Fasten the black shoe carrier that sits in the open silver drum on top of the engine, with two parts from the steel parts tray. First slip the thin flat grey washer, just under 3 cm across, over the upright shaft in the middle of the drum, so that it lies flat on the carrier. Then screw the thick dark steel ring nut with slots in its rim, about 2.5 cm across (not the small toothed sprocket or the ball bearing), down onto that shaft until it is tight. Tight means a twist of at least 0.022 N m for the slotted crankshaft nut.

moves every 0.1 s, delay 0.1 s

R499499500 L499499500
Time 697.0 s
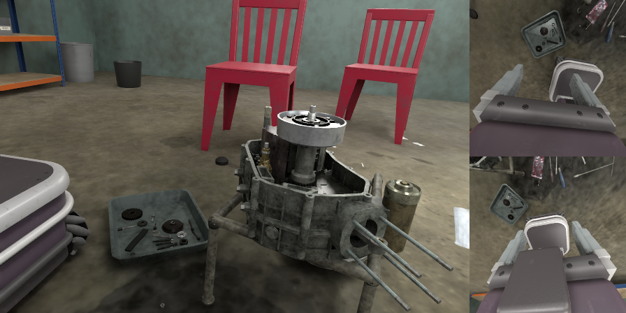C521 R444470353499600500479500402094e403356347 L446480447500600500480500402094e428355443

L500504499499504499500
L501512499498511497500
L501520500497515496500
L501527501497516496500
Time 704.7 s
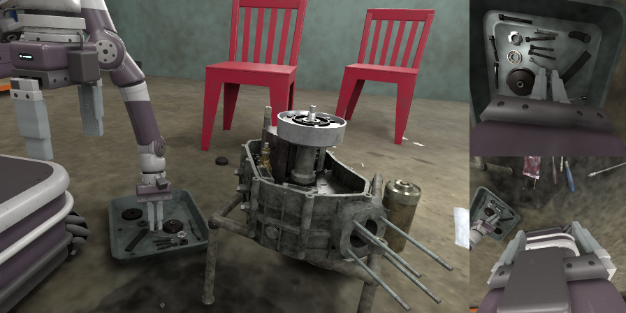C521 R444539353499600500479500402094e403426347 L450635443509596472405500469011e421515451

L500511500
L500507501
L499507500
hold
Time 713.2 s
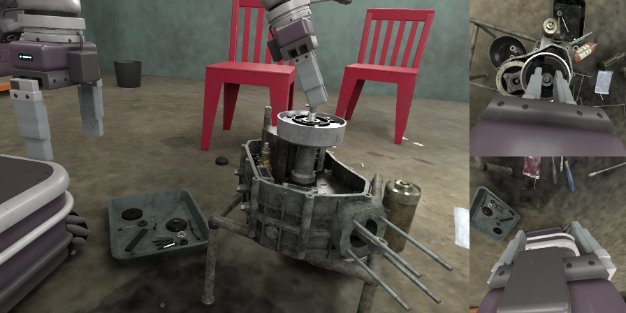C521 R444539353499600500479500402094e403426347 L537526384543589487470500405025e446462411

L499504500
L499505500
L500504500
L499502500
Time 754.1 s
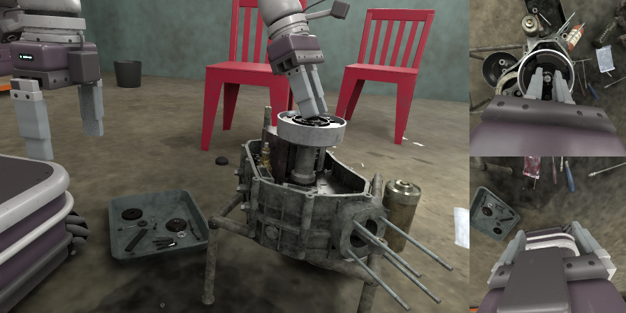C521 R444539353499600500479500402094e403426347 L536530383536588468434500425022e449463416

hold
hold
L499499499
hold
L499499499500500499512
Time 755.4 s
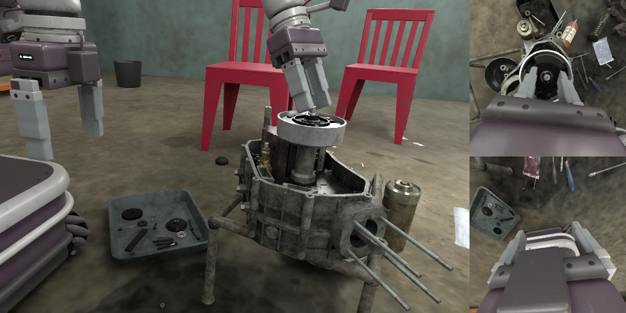C521 R444539353499600500479500402094e403426347 L535527384534587465427501432045e449463417

L494477504
L496484503
L497491502500500500500
L499494501
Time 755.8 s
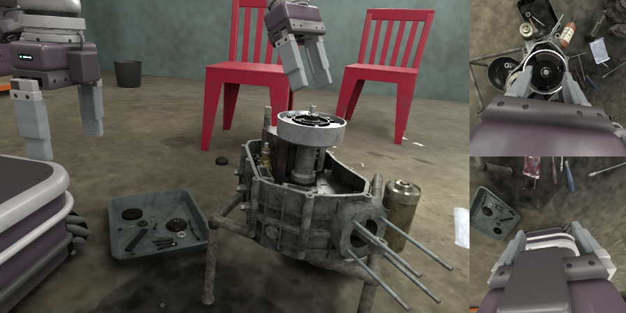C521 R444539353499600500479500402094e403426347 L533518386533588465427500432060e447455418

hold
L499498500
hold
hold
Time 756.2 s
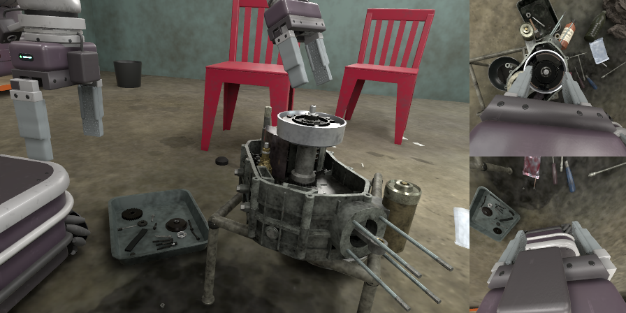C521 R444539353499600500479500402094e403426347 L533517386533588465427500432060e447454418

hold
hold
hold
hold
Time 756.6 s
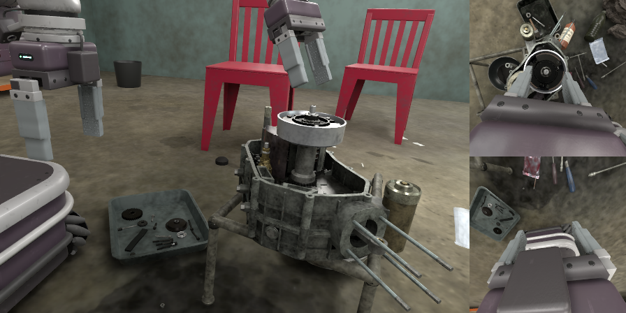C521 R444539353499600500479500402094e403426347 L533517386533588465427500432060e447454418

hold
hold
hold
hold
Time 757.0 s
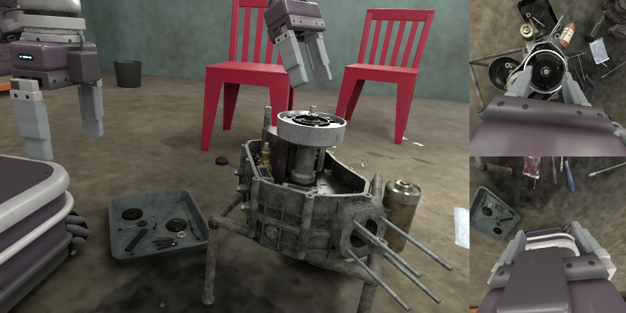C521 R444539353499600500479500402094e403426347 L533517386533588465427500432060e447454418

done
